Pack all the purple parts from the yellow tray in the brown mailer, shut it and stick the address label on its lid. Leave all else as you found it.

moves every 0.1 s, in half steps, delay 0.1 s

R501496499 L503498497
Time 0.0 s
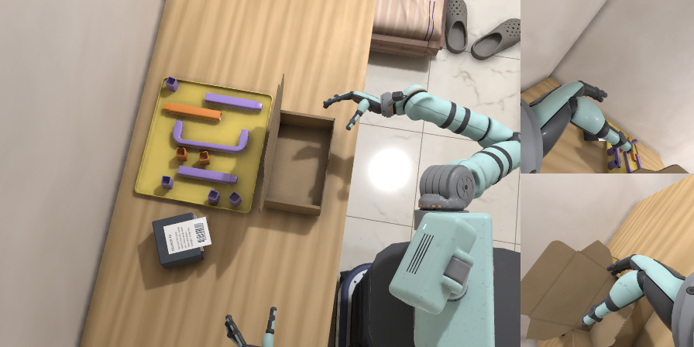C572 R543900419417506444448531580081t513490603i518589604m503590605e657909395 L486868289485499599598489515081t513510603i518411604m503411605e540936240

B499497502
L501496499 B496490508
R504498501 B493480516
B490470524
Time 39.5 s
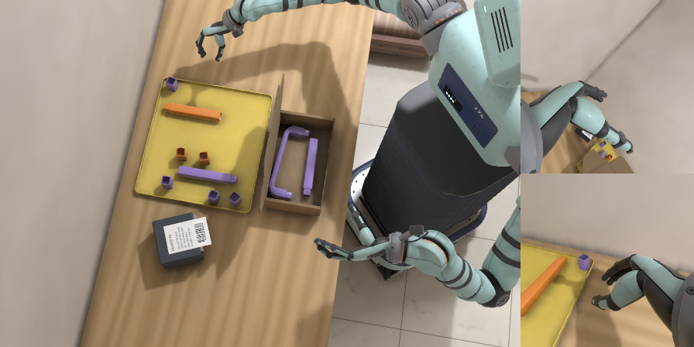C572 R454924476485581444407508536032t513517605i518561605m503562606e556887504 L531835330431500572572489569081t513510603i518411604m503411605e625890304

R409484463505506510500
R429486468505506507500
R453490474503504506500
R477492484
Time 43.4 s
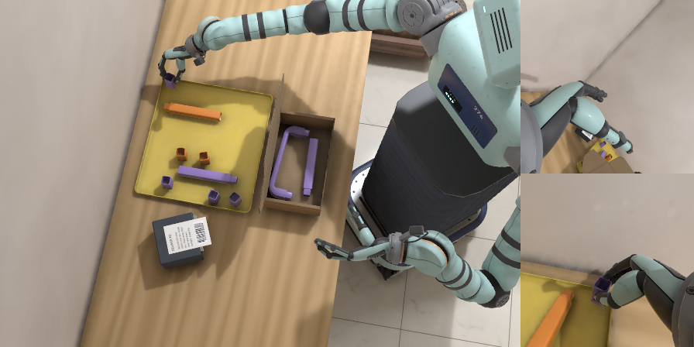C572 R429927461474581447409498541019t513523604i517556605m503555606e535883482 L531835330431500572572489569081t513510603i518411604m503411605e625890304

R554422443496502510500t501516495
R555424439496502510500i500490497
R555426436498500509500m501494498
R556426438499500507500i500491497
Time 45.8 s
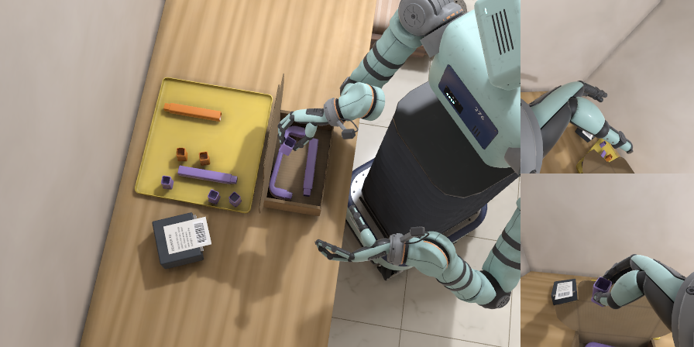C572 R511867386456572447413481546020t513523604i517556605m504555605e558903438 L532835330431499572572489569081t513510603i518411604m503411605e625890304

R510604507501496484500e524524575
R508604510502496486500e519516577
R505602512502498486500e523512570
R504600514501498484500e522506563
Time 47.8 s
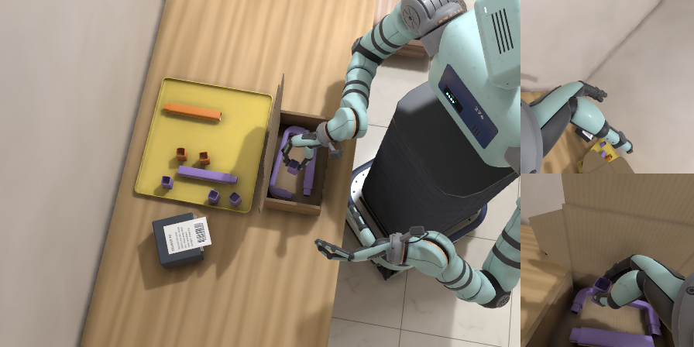C572 R514915390474581447410500544020t513523604i517556605m504555605e568909469 L532835330431499572572489569081t513510603i518411604m503411605e625890304

hold
R487516491
R475536483
R479552484e479492502
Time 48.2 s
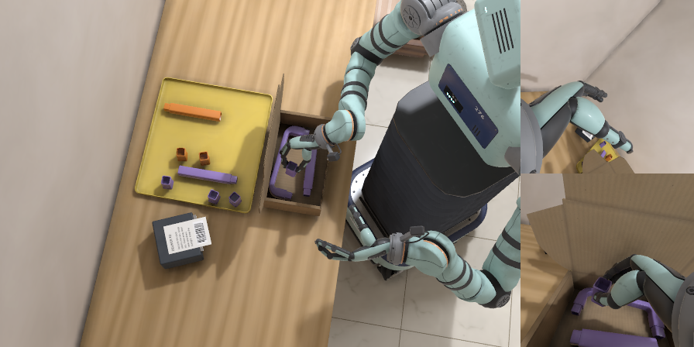C572 R512918389474581447410500544020t513523604i517556605m504555605e567909469 L532835330431499572572489569081t513510603i518411604m503411605e625890304

R487562491e485492508
R494560497e492496509
R501550501e496498507
R501538501e497498506
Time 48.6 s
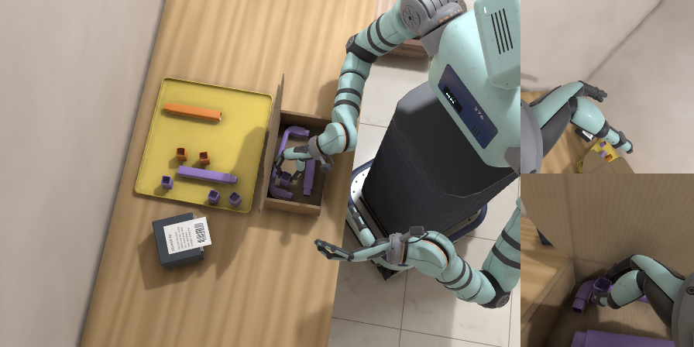C572 R509931387474581447410500544020t513523604i517556605m504555605e564908470 L532836330431500572572488569081t513510603i518411604m503411605e625890304

R500526503e499498501
R501514501e500498500
Re499500499
hold
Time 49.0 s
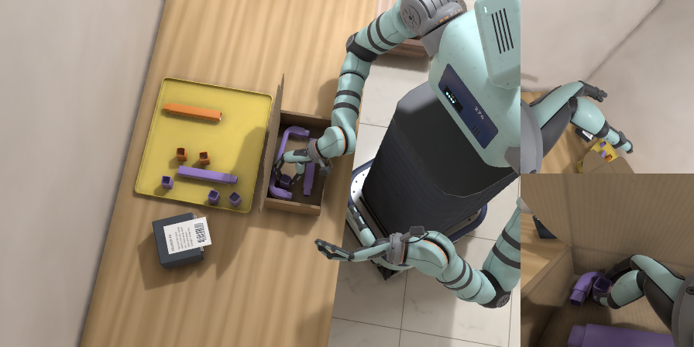C572 R509937387474581447410500544020t513523604i517556605m504555605e564907471 L532835330431499572572489569081t513510603i518411604m503411605e625890304

R501498501
Rt500514496i500491498m500494498
Rt500505499i500497499m500498499
Rt500499500i500501500m500501500
Rt500499500i500502500m500501500
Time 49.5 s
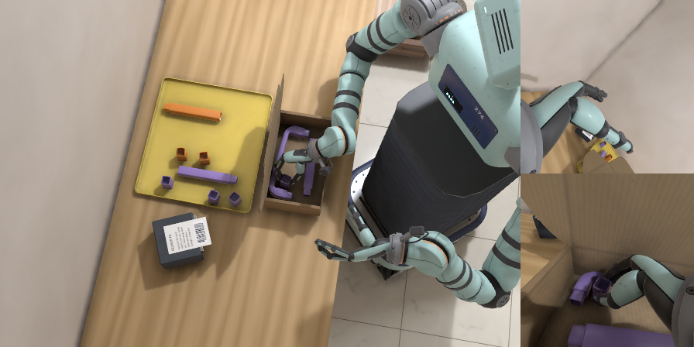C572 R509937387474581447410500544021t513523604i518556605m504556605e564908471 L532835330431499572572489569081t513510603i518411604m503411605e625890304

Rt500499500i500502500m500502500
Rt500498500i500502500m500502500
Rt500495500i500504500m500506500
hold
Rt500497500
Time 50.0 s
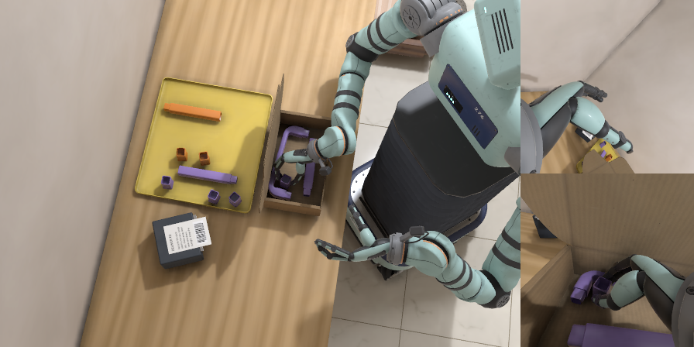C572 R509937387474581447410500544030t513518604i518561605m504561605e564908471 L532835330431499572572489569081t513510603i518411604m503411605e625890304

hold
R501494501
R501476501
R501456501
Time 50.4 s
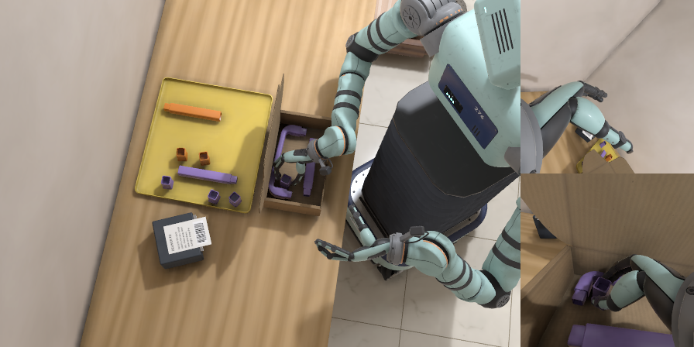C572 R509936387474581447410500544033t513517604i518562605m504563605e564908471 L532835330431499572572489569081t513510603i518411604m503411605e625890304

R506446503501500499500m500499500e498500490
R512442505503500500500e502502489
R530438511506498505500e517506494
R548434522510496509500e527510500
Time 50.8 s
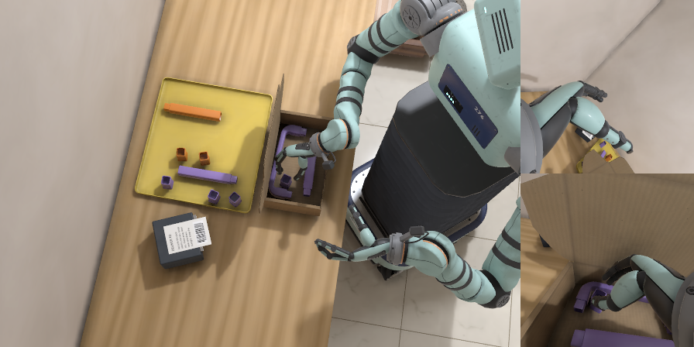C572 R511924388474582448410499543033t513517604i518562605m504562605e564908469 L532835330431499572572489569081t513510603i518411604m503411605e625890304

R557436530511496512500e530510508
R554442533509496514500e529508513
R542456528508496512500e522504512
R529470518506496508500e515502508
